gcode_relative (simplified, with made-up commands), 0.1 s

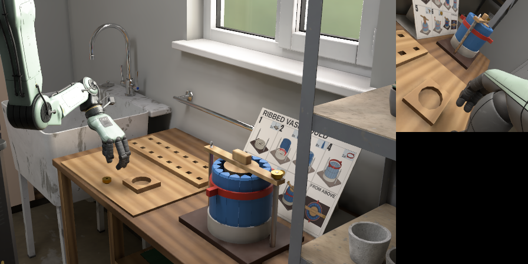R 418 17 106, 1 -1 -100, -16 -99 1, 46, tips 19 23 148, 31 88 150, 8 89 150, -13 49 80. Camera -701 -1155 814, 75 56 -35, 59 -80 0

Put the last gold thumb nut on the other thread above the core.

G91 G1 X0.5 Y12.3 Z-8.2 A0.2 B0.0 C0.9 S46.2
